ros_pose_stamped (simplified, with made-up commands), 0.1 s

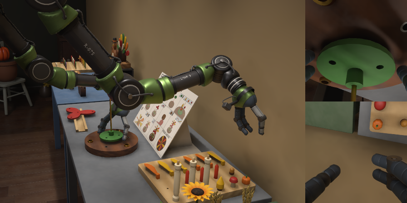R 587 -636 236, 12 -38 -92, 33 89 -32, 43, tips 0 -30 146, 12 29 146, -12 30 146. L 509 -29 53, -43 -6 -90, 15 -99 0, 113, tips 0 66 145, 12 -63 147, -12 -65 147. Base. Camera -458 -1070 685, 72 61 -32, 65 -76 3
right_pose: {position: {x: 0.5871, y: -0.6363, z: 0.2355}, orientation: {x: 0.154, y: 0.967, z: -0.180, w: 0.093}}
right_gripper: {position: 0.0428}
right_thumb: {thumb_x: 0.0000, thumb_y: -0.0304, thumb_z: 0.1457}
right_index: {index_x: 0.0115, index_y: 0.0294, index_z: 0.1465}
right_middle: {middle_x: -0.0115, middle_y: 0.0297, middle_z: 0.1463}
left_pose: {position: {x: 0.5089, y: -0.0291, z: 0.0532}, orientation: {x: 0.973, y: 0.072, z: -0.221, w: 0.015}}
left_gripper: {position: 0.1126}
left_thumb: {thumb_x: 0.0000, thumb_y: 0.0657, thumb_z: 0.1452}
left_index: {index_x: 0.0115, index_y: -0.0632, index_z: 0.1468}
left_middle: {middle_x: -0.0115, middle_y: -0.0646, middle_z: 0.1466}
base: {forward: 0.0000, left: 0.0000, turn_left: 0.000}

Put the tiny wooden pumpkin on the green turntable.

right_gripper: {position: 0.0429}
right_thumb: {thumb_x: 0.0000, thumb_y: -0.0302, thumb_z: 0.1456}
right_index: {index_x: 0.0115, index_y: 0.0299, index_z: 0.1464}
right_middle: {middle_x: -0.0115, middle_y: 0.0298, middle_z: 0.1462}
left_pose: {position: {x: 0.5088, y: -0.0290, z: 0.0535}, orientation: {x: 0.973, y: 0.072, z: -0.221, w: 0.015}}
left_gripper: {position: 0.1175}
left_thumb: {thumb_x: 0.0000, thumb_y: 0.0686, thumb_z: 0.1452}
left_index: {index_x: 0.0115, index_y: -0.0667, index_z: 0.1467}
left_middle: {middle_x: -0.0115, middle_y: -0.0670, middle_z: 0.1465}
base: {forward: 0.0001, left: 0.0001, turn_left: 0.000}
